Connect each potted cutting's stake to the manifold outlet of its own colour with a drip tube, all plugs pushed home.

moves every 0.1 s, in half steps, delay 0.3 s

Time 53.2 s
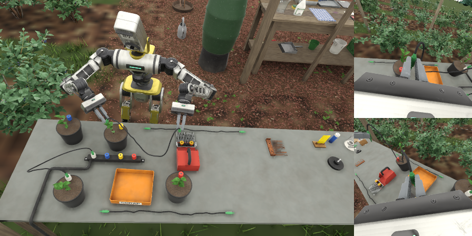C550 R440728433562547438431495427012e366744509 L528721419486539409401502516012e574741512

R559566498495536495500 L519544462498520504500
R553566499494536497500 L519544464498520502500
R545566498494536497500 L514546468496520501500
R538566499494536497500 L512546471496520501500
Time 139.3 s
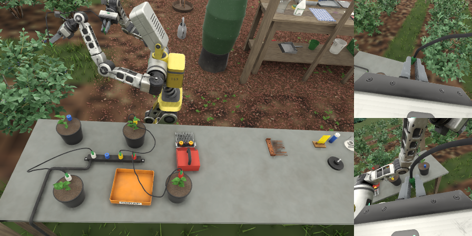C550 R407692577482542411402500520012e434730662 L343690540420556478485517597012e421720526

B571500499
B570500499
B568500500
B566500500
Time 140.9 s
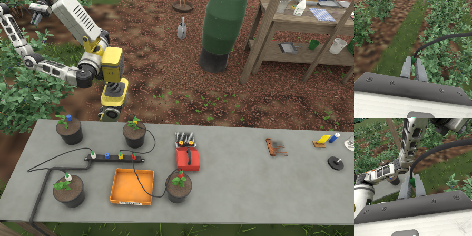C550 R306692582481542411402500521012e331730667 L241691546420556478485517597012e317720531

B501500502
B500500507
B500500514
B500500520
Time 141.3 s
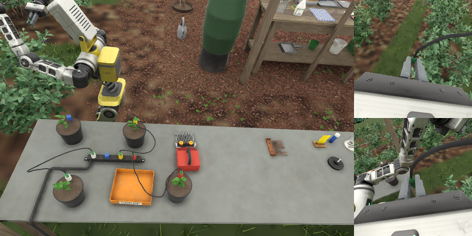C550 R302692582481542411402500521012e325730667 L237691546420556478485517597012e311720531

B500500525
L500500498 B500500531
B500500536
B500500541
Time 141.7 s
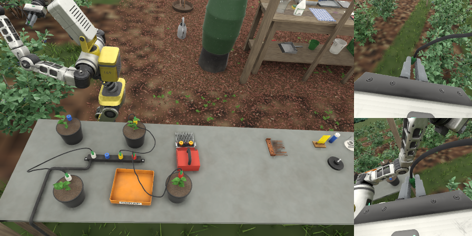C550 R301692577485542410401500516012e322730664 L238690538421556474481517597012e313720528

R500500498500498500500 L500500498 B500500546
B500500552
B500500556
B500500560
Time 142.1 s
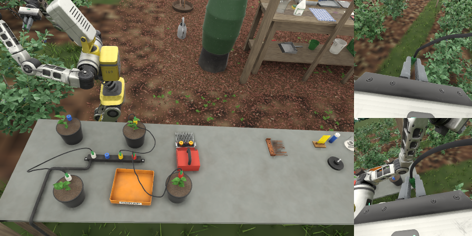C550 R301692568494542409400500506012e312730655 L242691522424556467471517594012e318720518

B500500564
B500500568
B500500571
L502500498 B500500573
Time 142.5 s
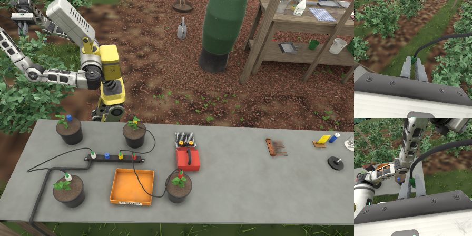C550 R304692549513542410401500486012e299730639 L255691493432556453453517587012e328720505

B500500576
B500499579
B500499581
R500500500 B500500582
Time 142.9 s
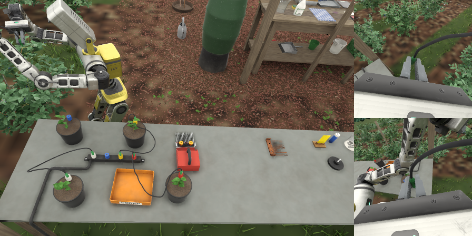C550 R311692528533542415407500464012e286730616 L276691463444556439435517574012e344720492

B500501583
B500500583
B500500583
B500500583
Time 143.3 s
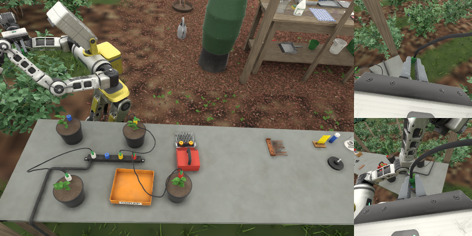C550 R324692508553542426419500442012e278730587 L306691436461556427419517556012e365720481

B500500583
B500500582
B500500581
B500500579
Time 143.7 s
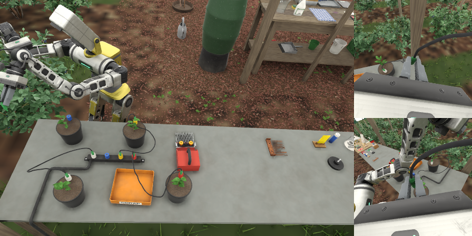C550 R342692491570542442436500423012e278730556 L344691417481556419407517533012e389720475

B500500576
B500500573
B500500571
B500500568
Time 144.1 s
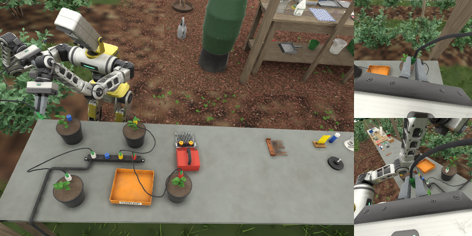C550 R364692480582542461457500410012e286730526 L384691408502556417402517509012e413720476

B500500564
B500500559
L498498500 B500500555
B500500551
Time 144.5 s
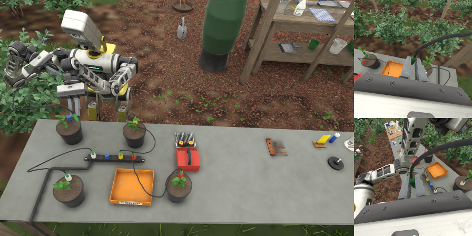C550 R384692474588542480478500403012e298730503 L419691409520556419402517488012e434720482

B500500546
B500500541
L498500500 B500500536
B500500530
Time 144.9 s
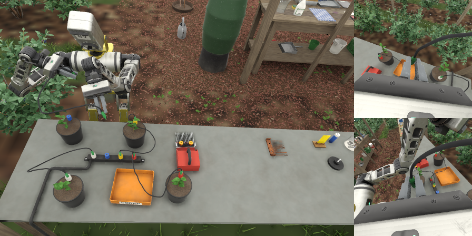C550 R400692474591542495494500400012e312730486 L445690415533556424406517472012e448720489

R498500500 L498500500 B500500525
B500500519
B500500513
R498500500 L498500500 B500500507
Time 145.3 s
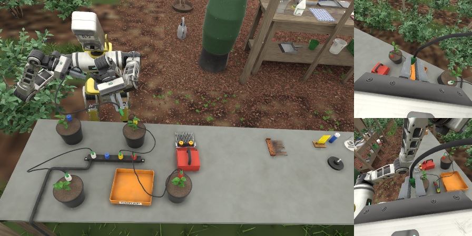C550 R411692474591542504505500400012e322730477 L461690421541556428409517462012e457720496

hold
hold
hold
L500500500
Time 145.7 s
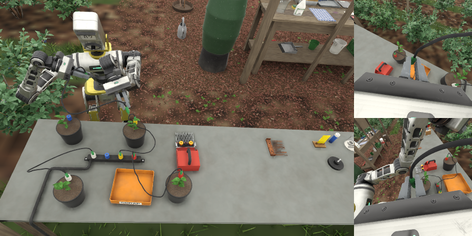C550 R414692475590542507508500400012e326730474 L466690423543556429411517459012e460720498

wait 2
R492510503 L494516499500502500500
R479522503 L484534498500504502500
R463540505500498500500 L472560494500508502500
R450554510 L464584495499510504500
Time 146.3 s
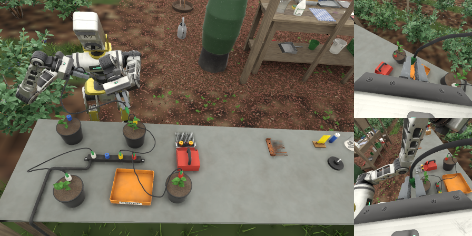C550 R413692475590542507508500400012e326730474 L466691423543556429410517459012e460720498

R446562511500498500500 L458598495501512504500
R444566513 L456602496501514504500
R444570513500496502500 L456602496501514504500
R444570511 L456602498501514506500
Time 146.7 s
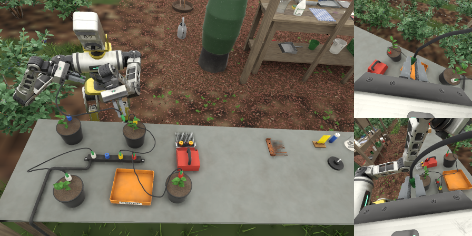C550 R405702477591542508509500400012e318738477 L460706422537556426408515465012e460732497

R446570511500496500500 L458604501501516506500
R446572511500496500500 L457604503499516504500
R448574509 L459604503499516506500
R450574510500496502500 L459604505501518506500
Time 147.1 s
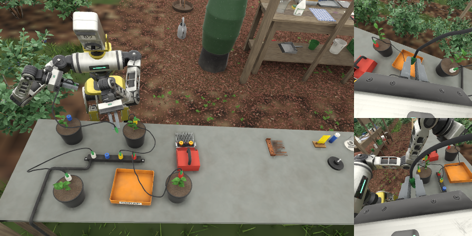C550 R394716479590542509510500401012e304751487 L451726421528558424404512474012e458752499

R454576510 L459604509501520506500
R457578508500496502500 L460604513501520506500e508570547
R459582507 L461602517501522506500e513566552
R465584506502496500500 L463602521501522508500
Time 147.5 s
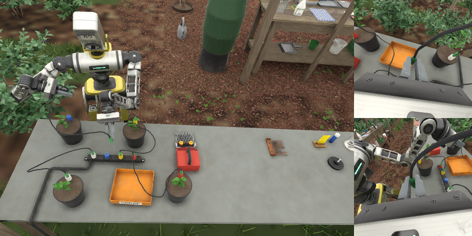C550 R381734481590542512513500401012e292762503 L441752422514559420401507488012e457771507

R471582504502496500500 L468596528501520508500
R477576503 L474586531501516506500
R488564502500498502500 L482570528500510502500
R494550499 L489552525
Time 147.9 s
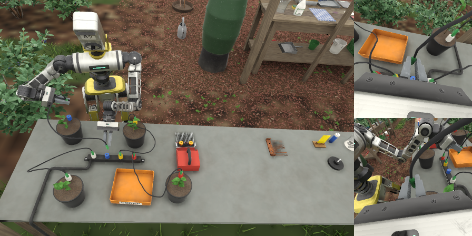C550 R372752483590541514516500401012e290773519 L432775427498560420400502504012e459786519

R498532498 L493534519500502500500
R500518500 L496518512
R502508500 L499508506
hold
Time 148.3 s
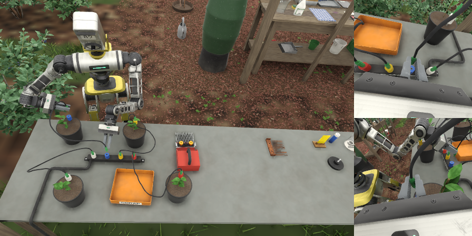C550 R370764483589542515517500401012e292781527 L428789433491560420401500511012e460795530

R500500500
hold
hold
hold
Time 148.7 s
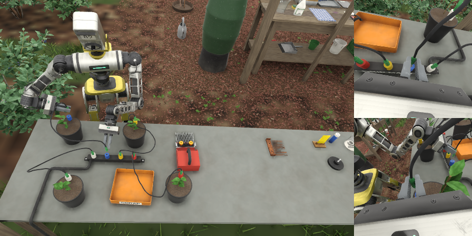C550 R370766483589542515517500401012e292781529 L428791434491560420401500511012e461796532

hold
hold
hold
hold
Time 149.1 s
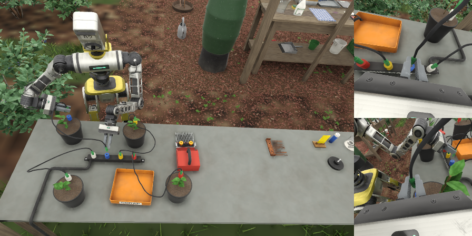C550 R370766483589542515517500401012e292781529 L428790434491560420401500511012e461796532

hold
hold
hold
R493506493 L495506495
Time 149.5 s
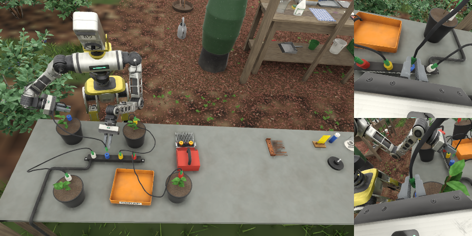C550 R370766483589542515517500401012e292781529 L428790434491560420401500511012e461796532

R487514488 L491512493
R489518491502500498500 L493516493500500502500
R496518498 L496518498
R500518500 L500520500
R500520500 L502522502
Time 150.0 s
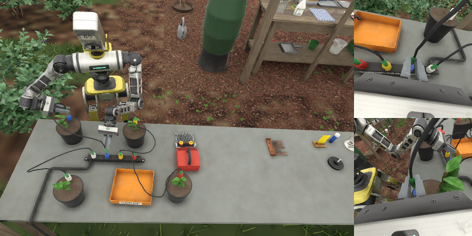C550 R368768481589542516517500401012e292782529 L427792433491560420401500511012e460796532

R500518500 L500518500
R500516500 L500516500
R500512500 L500512500
R500510500 L500510500
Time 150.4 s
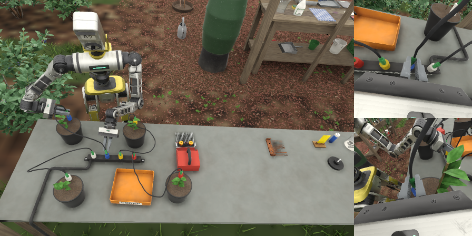C550 R368772481590541516517501401012e293783531 L427797433490560420401499511012e460798534

L500510500502500500500
hold
hold
R500518498501500504500 L502524498506500499500
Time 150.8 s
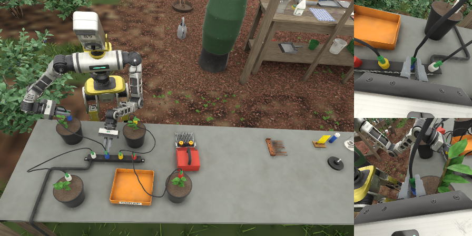C550 R368774481590541516517500401012e294784532 L427798433490559420401499511012e460798535

R499528494501500506500 L502540498510500497500
R499536492503500508500 L504554499514498498500
R497546492502500512500 L504570499518498498500
R497546490 L504572499521498497500
R497540490 L506564499
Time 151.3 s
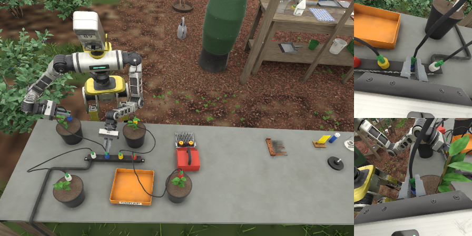C550 R368775481590541516517501401012e294784532 L427800433490559420401499512012e460798535

hold
R497538490 L506558499
R497532492503502506500 L504544499512500498500
R499522494503502504500 L502530500508500499500
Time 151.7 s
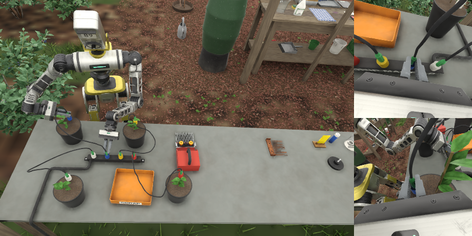C550 R368777481589542516517500402012e294784532 L427802432491560421401499511012e459798535

R499516496502500502500 L502516500504500499500
R498510498502500500500 L502506500502500498500
R498508498 L502504500
hold
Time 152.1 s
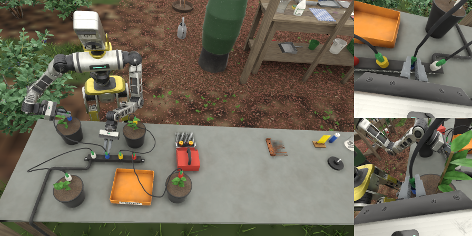C550 R368777481589542516517500401012e294785533 L427802433490559420401499511012e460799536

hold
hold
hold
R498504498 L500500500
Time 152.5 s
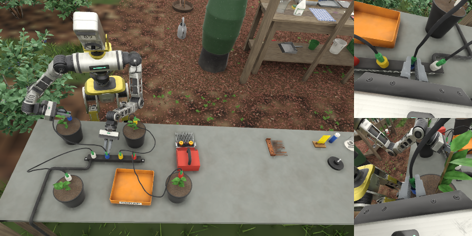C550 R368777481590541516517500402012e294785533 L427802433490559420401499512012e460799536

R498500498 L500496500
R498498498 L500494500
R498498498500502500524 L500494500500500500524
hold
R500500500
hold
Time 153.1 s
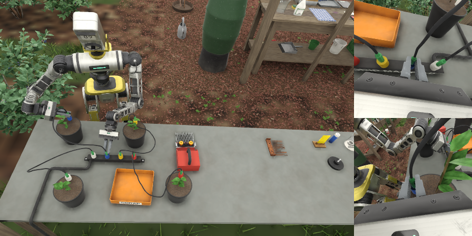C550 R368777481589542516517501402012e294785533 L427802433491560421401500511012e460799535

hold
R494500499 L501502504
R484500500 L501498510
R468496500 L501484524
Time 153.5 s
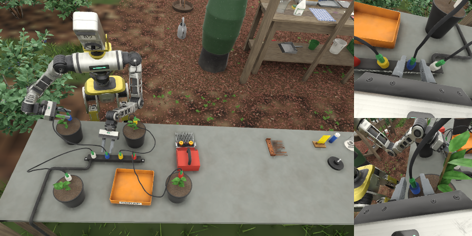C550 R368776481590542515517501401036e294785533 L427801432490560421401499512036e460798535

R453490504 L501468538
R442482513 L500446548
R440474525500498500508 L497430552500500500508
R451468538 L496418548
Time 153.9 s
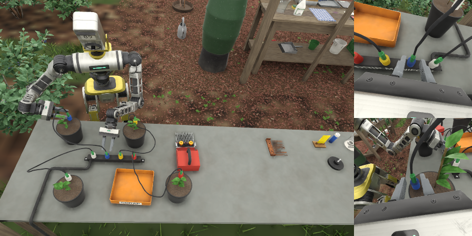C550 R362775481590541515516501401036e293784534 L427798436490560421401499512036e460799537

R463462552500500500510 L493412541500498500510
R474458561e491492541 L493412535e488476456
R484456562500498500508e482480544 L492416529500500500508e488470452
R493460556e487482537 L493430519
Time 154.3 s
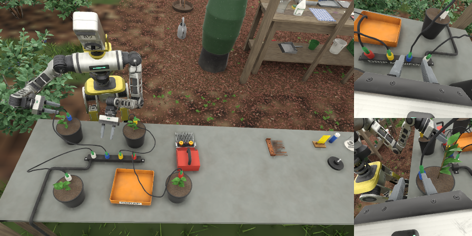C550 R351770486590542516517501401044e291782540 L427784446490560421401499512044e460799536

R498468544 L494448511
R500480528 L497468506
R502490516 L498482504
R501496508
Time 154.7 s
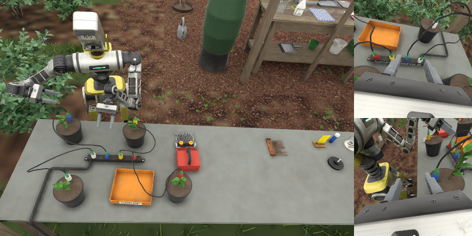C550 R347760500589542515517500401060e288779549 L425765453491560420401499511059e457793527

L500498500
hold
hold
hold
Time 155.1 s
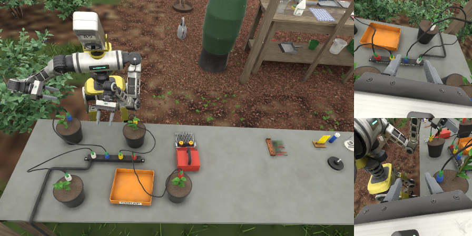C550 R347758503589542516517500401060e289780551 L425762454491560420401499511059e455791524

hold
hold
hold
hold
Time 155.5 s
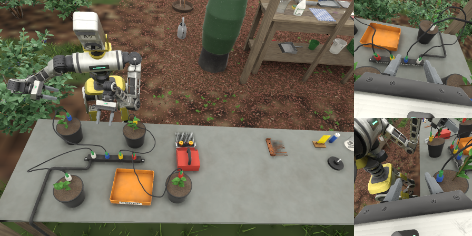C550 R347758503590542516517501402060e289780551 L425762454491560420401499511059e455791524

hold
hold
hold
hold
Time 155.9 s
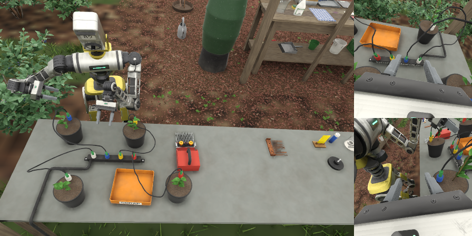C550 R347758503590542516517500402060e289780551 L425762454491560420401499511059e455791524

done
